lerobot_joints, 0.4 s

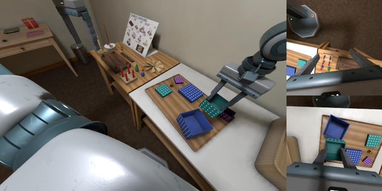R joints 109 34 -95 121 -75 87 -68, 489 -121 170, 1 0 -100, 45 89 0, 53. L joints 7 114 10 109 119 -97 22, 401 533 307, 0 0 -100, 0 100 0, 128. Torso joints 567. Base. Camera 118 40 525, 53 31 -79, 51 -86 0
{"right_j1.pos": 108.9, "right_j2.pos": 34.3, "right_j3.pos": -95.5, "right_j4.pos": 120.6, "right_j5.pos": -74.7, "right_j6.pos": 86.8, "right_j7.pos": -68.0, "right_grip.pos": 41, "left_j1.pos": 7.3, "left_j2.pos": 114.5, "left_j3.pos": 9.9, "left_j4.pos": 109.1, "left_j5.pos": 119.0, "left_j6.pos": -97.5, "left_j7.pos": 21.6, "left_grip.pos": 100, "t1.pos": 567.1, "forward.pos": 0.0, "left.pos": 0.0, "turn_left.pos": 0.0}

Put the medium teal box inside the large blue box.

{"right_j1.pos": 110.6, "right_j2.pos": 29.8, "right_j3.pos": -96.5, "right_j4.pos": 131.2, "right_j5.pos": -73.9, "right_j6.pos": 81.4, "right_j7.pos": -38.1, "right_grip.pos": 45, "left_j1.pos": 7.2, "left_j2.pos": 114.5, "left_j3.pos": 9.9, "left_j4.pos": 109.1, "left_j5.pos": 118.9, "left_j6.pos": -97.4, "left_j7.pos": 21.7, "left_grip.pos": 100, "t1.pos": 567.4, "forward.pos": 0.0, "left.pos": 0.0, "turn_left.pos": 0.0}
